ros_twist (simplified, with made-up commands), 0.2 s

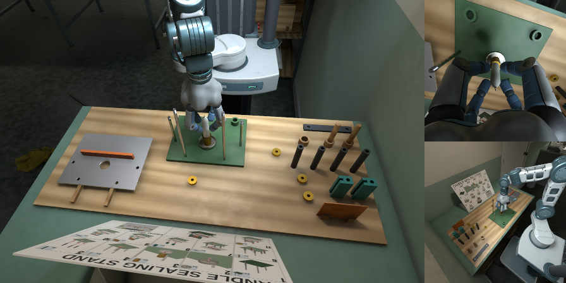R 443 -54 971, 0 0 -100, 56 83 0, 33, tips 0 -26 157, 26 0 158, 0 27 157, -26 0 157. Base. Camera 927 31 1500, -61 -9 -78, -7 100 -6

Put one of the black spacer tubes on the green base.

twist: {linear: {x: 0.000, y: 0.000, z: 0.032}, angular: {x: 0.00, y: 0.00, z: 0.00}}
gripper: {position: 0.033}
thumb: {thumb_x: 0.000, thumb_y: 0.000, thumb_z: 0.000}
index: {index_x: 0.000, index_y: 0.000, index_z: 0.000}
middle: {middle_x: 0.000, middle_y: 0.000, middle_z: 0.000}
ring: {ring_x: 0.000, ring_y: 0.000, ring_z: 0.000}
cmd_vel: {linear: {x: 0.000, y: 0.000}, angular: {z: 0.00}}
